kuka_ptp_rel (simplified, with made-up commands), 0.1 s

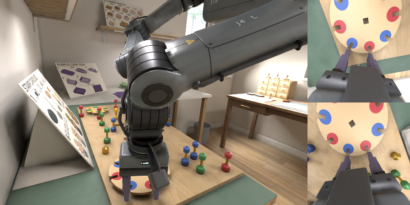R joints 52 15 -96 73 -54 -27 72, 410 -18 43, 5 13 -99, 92 -39 -1, 55. L joints 45 21 -69 55 -65 -25 -4, 484 157 42, -6 -13 -99, -92 39 0, 55. Torso joints 692. Base. Camera 630 430 335, -50 -83 -25, -87 50 6

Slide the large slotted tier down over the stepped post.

R: PTP_REL {A1 -0.22, A2 -0.44, A3 -0.13, A4 -0.88, A5 0.43, A6 0.17, A7 -0.44}
L: PTP_REL {A1 -0.10, A2 -0.39, A3 -0.18, A4 -0.72, A5 0.49, A6 0.11, A7 -0.41}
